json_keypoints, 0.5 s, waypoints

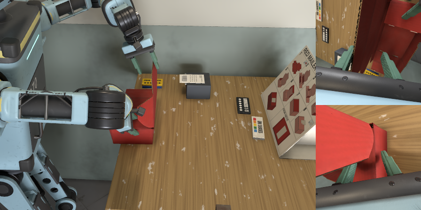R 394 42 86, 38 46 -81, 5 -88 -47, 57. L 457 161 265, 34 -3 -94, -93 11 -34, 60. Base. Camera 412 -1010 917, 6 82 -58, 100 -8 -1
{"right": {"points": [349.2, -12.3, 182.8, 392.2, 76.1, 104.1, 396.4, 8.8, 68.0]}, "left": {"points": [416.6, 164.5, 378.1, 420.1, 165.2, 251.7, 494.6, 156.4, 278.9]}, "base": [0.0, 0.0, 0.000]}

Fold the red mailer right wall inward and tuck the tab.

{"right": {"points": [349.8, -13.0, 181.4, 392.7, 75.0, 102.3, 396.8, 7.8, 66.5]}, "left": {"points": [397.4, 166.7, 378.2, 400.4, 167.5, 251.8, 474.9, 158.5, 278.6]}}
